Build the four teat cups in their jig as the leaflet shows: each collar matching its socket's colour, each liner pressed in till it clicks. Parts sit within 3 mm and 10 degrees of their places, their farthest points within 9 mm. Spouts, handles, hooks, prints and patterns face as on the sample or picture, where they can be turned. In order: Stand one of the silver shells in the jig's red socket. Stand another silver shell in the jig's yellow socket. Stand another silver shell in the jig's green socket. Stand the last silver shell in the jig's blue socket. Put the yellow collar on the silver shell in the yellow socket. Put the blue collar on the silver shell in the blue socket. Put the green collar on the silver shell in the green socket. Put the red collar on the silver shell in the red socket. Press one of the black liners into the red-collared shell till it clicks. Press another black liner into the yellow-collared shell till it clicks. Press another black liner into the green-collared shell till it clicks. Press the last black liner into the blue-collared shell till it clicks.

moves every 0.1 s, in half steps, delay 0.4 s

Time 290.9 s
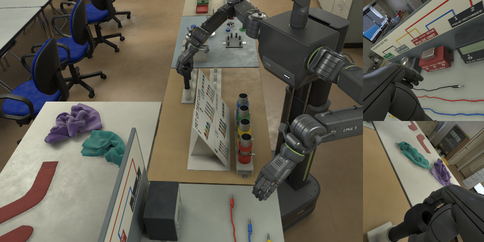C542 R486734608500600500409500459044t512513604i518568605m503570605r489564603l477566592e559678671 L547693393500600500587500550080t513510603i518411604m503410605r489410602l476412586e637657430

R503412500500472500500t500518496
R503388495500464500500t499517496e497496500
R504372486500460500500t500520495i500488498m500492498e482498497
R508370462500458500500t500523494i500487498m500491498e458496493
R510376440500460500500t501526493i500485497m500490498e436486488
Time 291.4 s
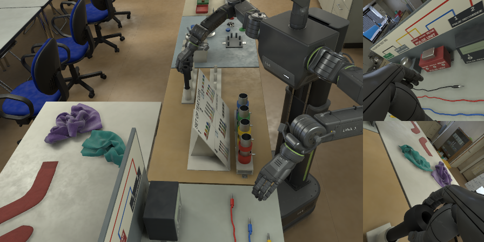C542 R486730608500600500411500454037t514515604i518564605m503566605r489561603l477563592e560678672 L546693393500600500587500550080t513510603i518411604m503410605r489410602l476412586e637657430

R514384419500462500500e413482478
R517392406500464500500t502529491i500482495m501486496r500495499l500496500
R519396400500466500500
R520398398500468500500
R520400398498472501500
